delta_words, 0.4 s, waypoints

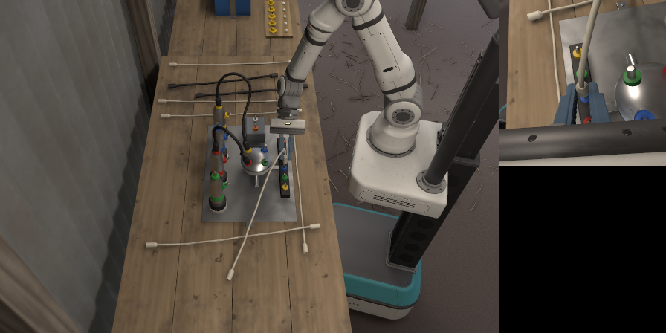R 118 1120 957, -5 73 -68, -100 1 8, 14. Base. Camera 2057, 0 77 63, 100 0 0

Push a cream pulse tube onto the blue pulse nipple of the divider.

R left 1 down 5 tipnear 1 close 14 B500500500
